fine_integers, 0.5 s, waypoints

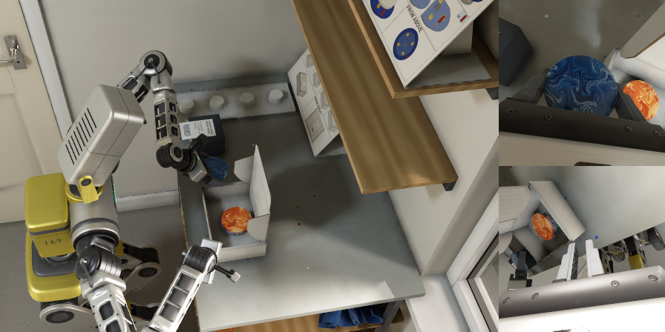R 350 -221 940, 25 41 -88, -42 -77 -48, 14. L 421 119 901, 67 16 -72, 21 -98 -2, 93. Base. Camera 197 -1030 2433, 17 59 -79, 97 -23 4
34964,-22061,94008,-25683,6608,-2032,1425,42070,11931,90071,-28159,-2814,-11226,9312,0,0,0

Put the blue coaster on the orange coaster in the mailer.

34980,-22078,94007,-25667,6604,-2031,1425,44986,-1047,88370,-28404,-1271,-12497,7958,-3,6,4
